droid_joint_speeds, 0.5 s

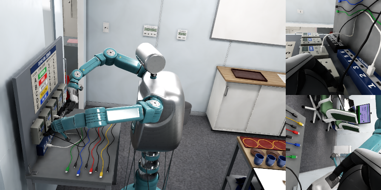R joints 114 11 -119 74 -19 34 66, 545 82 307, 51 36 -78, -58 81 0, 15, tips 15 26 124, 15 68 126, 6 44 74. L joints 105 34 -132 82 16 5 29, 637 153 185, 70 0 -72, -2 100 -2, 3, tips 16 -34 124, 16 -61 125, 7 -45 62. Torso joints 358. Base. Camera 154 1372 1138, -4 -89 -46, -99 -1 10

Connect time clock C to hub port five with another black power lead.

[0.19, 0.17, -0.35, 0.46, 0.00, -0.69, 0.33, 0.85, 0.000, 0.000, 0.000, 0.000, 0.000, 0.000, 0.000, 0.000, 0.000, 0.23, 0.18, -0.07, 0.44, 0.03, -0.26, 0.04, 0.88, -0.001, 0.011, 0.000, -0.001, -0.007, 0.000, -0.001, 0.001, 0.014, 0.000, 0.000, 0.000, 0.000]
